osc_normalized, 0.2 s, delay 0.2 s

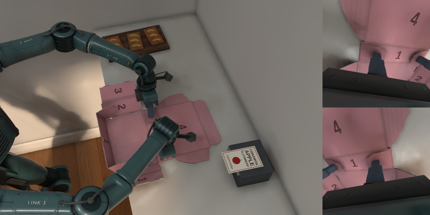R 589 -73 882, 0 26 -96, -1 -96 -26, 0. L 588 81 881, 0 -26 -96, 0 -96 26, 0. Base. Camera 438 -666 1932, 15 58 -80, 97 -26 -1

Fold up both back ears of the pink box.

[-0.004, -0.105, 0.112, 0.143, -0.003, 0.001, 1.00, 0.003, 0.104, 0.110, -0.145, -0.008, -0.001, 1.00, 0.000, 0.000, 0.000]
